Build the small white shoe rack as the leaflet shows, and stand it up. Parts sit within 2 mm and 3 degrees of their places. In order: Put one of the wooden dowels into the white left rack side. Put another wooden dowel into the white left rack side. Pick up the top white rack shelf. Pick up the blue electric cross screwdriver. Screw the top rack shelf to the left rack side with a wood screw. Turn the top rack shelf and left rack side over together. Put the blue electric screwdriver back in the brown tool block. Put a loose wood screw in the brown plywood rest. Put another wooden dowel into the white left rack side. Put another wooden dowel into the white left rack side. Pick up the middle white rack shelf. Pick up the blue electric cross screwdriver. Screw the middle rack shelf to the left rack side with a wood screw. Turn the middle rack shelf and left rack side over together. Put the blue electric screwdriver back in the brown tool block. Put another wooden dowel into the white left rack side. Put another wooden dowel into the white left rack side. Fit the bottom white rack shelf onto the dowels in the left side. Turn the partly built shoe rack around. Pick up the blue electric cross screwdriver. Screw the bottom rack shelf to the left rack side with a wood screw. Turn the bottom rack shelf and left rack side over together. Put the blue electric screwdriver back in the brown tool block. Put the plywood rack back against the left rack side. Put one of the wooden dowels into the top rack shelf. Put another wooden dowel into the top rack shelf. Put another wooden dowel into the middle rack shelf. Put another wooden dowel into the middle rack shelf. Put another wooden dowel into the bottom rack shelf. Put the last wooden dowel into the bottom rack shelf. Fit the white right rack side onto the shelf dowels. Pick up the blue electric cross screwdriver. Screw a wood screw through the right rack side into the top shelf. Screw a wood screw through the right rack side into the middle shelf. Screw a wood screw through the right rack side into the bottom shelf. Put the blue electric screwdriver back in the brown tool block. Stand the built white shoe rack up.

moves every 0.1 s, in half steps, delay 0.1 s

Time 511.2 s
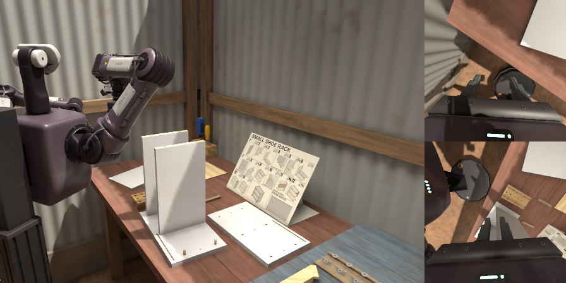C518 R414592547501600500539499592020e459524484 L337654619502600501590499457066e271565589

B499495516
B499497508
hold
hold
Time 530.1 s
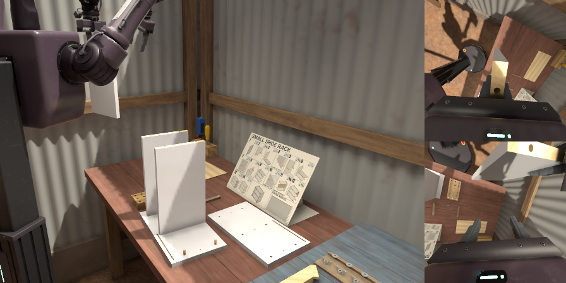C518 R416511607467591523424459551066e454461513 L373517603500600501562500578016e309450557

R499478496e503474508 L497474496e501472510
R499488496e499486506 L497484494498500498500e503486508
hold
hold
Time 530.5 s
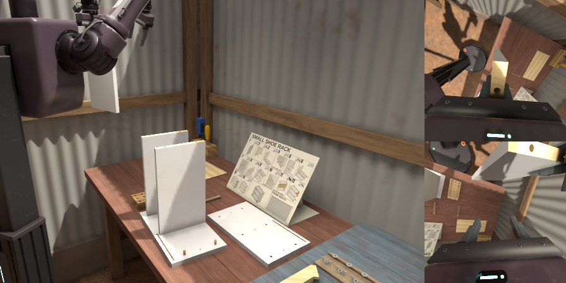C518 R416508607467591523424459551066e455457513 L373514603500600500562500578016e308446558

R497496496
B500499497
B500497490
B499494481
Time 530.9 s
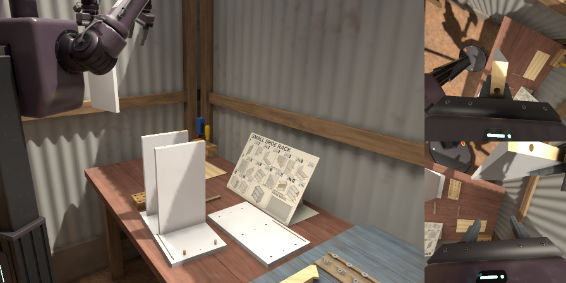C518 R417507606467591523425460552066e455457512 L374514603500600500563500578016e308446558

B499492472
B499489463
B499487454
B498485447
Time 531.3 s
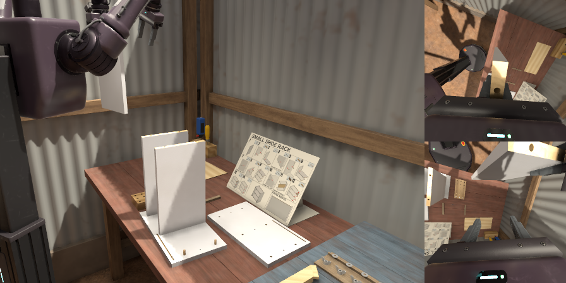C518 R434507596470592527431460560066e462457498 L391514598500600500571500570016e321446561

B498483441
B497481435
B497480429
B497479425
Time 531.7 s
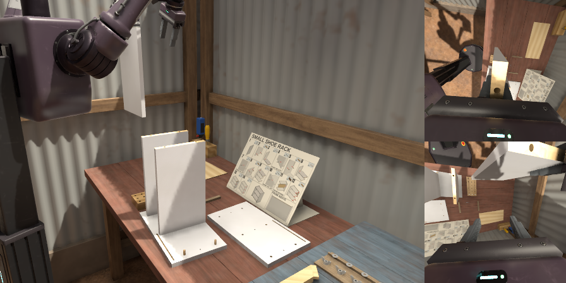C518 R457508578475591531442460571066e467457480 L415514587500600500582500557016e337446562

B497478422
B496477421
B496477419
B497477419
